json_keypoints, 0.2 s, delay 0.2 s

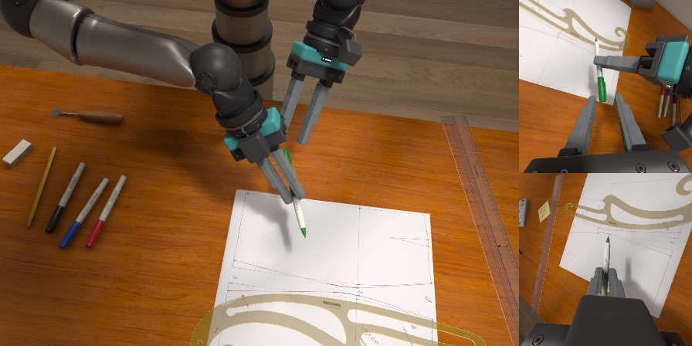R 466 -226 116, 55 21 -81, -42 -77 -48, 10. L 396 -175 151, 27 -56 -78, -38 -81 44, 31. Camera 762 -512 775, -45 34 -83, 58 81 1
{"right": {"points": [399.8, -250.3, 213.1, 472.0, -214.1, 123.1, 459.6, -237.2, 108.8]}, "left": {"points": [363.5, -107.7, 245.0, 386.6, -195.1, 162.1, 405.8, -154.0, 139.6]}}

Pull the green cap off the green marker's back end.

{"right": {"points": [400.1, -250.3, 213.1, 470.3, -217.9, 120.8, 461.9, -233.6, 111.1]}, "left": {"points": [369.9, -117.9, 224.9, 396.3, -204.3, 142.0, 413.9, -162.6, 119.6]}}
